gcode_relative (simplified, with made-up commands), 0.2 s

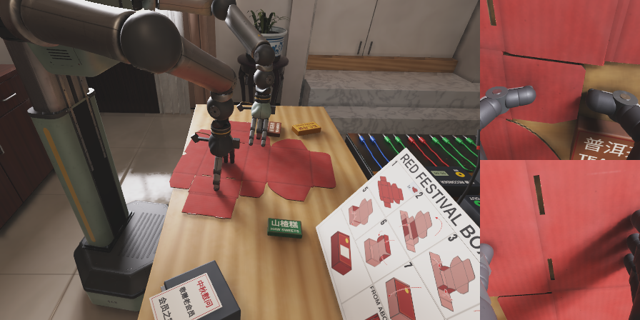R 466 -103 18, 0 1 -100, 1 100 1, 126, tips 0 -75 145, 23 71 147, 0 71 147, -23 72 147. L 568 164 5, 0 -16 -99, 1 99 -16, 42, tips 0 31 129, 23 -103 129, 0 -28 130, -23 -103 129. Base. Camera 619 -817 586, -10 81 -58, 99 15 3

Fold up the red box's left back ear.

T1 G91 G1 X0.0 Y0.0 Z0.0 A0.0 B0.0 C0.0 S112.9
T2 G91 G1 X-1.7 Y-7.7 Z2.5 A0.0 B0.0 C0.0 S43.8
